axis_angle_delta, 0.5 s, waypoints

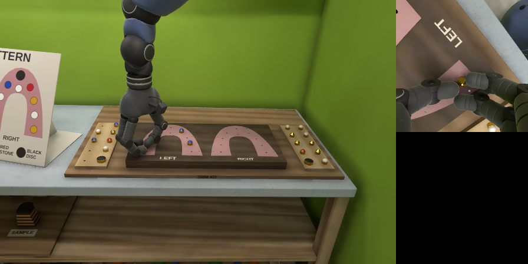R 629 -40 44, 1 0 -100, -94 35 -1, 0, tips 0 -16 158, 15 14 161, -15 0 154. Base. Camera 10 -442 484, 82 33 -47, 39 -92 4

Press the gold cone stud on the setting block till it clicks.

position: -0.1 0.0 -0.4; rotation: 0.65 0.75 -0.13 0.1; thumb: 0.0 0.0 0.1; index: 0.0 -0.1 0.0; middle: 0.0 0.0 0.0
base: 0.0 0.0 0.0
